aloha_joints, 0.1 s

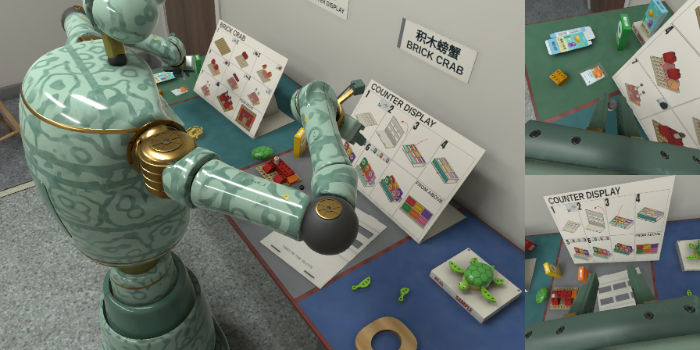R joints 96 67 -79 130 -145 85 33, 509 -247 327, 69 12 -71, 17 -98 0, 44. L joints 64 88 -83 113 56 -80 -57, 426 575 139, 38 55 -75, 82 -57 0, 14. Torso joints 331. Base. Camera -123 -872 956, 39 64 -66, 85 -53 0
[1.121, 1.543, -1.441, 1.966, 0.979, -1.396, -1.001, 0.13, 1.682, 1.163, -1.382, 2.277, -2.532, 1.492, 0.574, 0.40, 0.331, 0.000, 0.000, 0.000]

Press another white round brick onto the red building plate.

[1.098, 1.501, -1.432, 2.100, 0.921, -1.436, -1.002, 0.00, 1.683, 1.163, -1.382, 2.277, -2.532, 1.492, 0.574, 0.40, 0.331, 0.000, 0.000, 0.000]
